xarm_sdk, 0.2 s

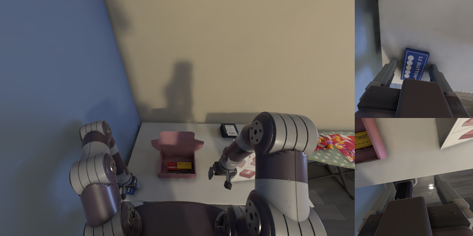R 290 -219 972, 0 0 -100, -1 -100 0, 94. L 285 297 793, 1 1 -100, -3 -100 -1, 80. Base. Camera 24 2 1651, 73 1 -69, 2 -100 0
right.set_servo_cartesian([290.3, -219.4, 971.6, 179.8, -0.3, -0.4])
right.set_gripper_position(850)
left.set_servo_cartesian([284.8, 297.3, 793.2, -179.7, -0.5, -1.8])
left.set_gripper_position(719)
base.move(0.0, 0.0, 0.0)

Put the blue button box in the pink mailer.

right.set_servo_cartesian([290.6, -219.2, 971.6, 179.8, -0.2, -0.4])
left.set_servo_cartesian([284.7, 296.6, 793.1, -179.7, -0.5, -1.8])
left.set_gripper_position(394)
base.move(0.1, 0.0, 0.0)
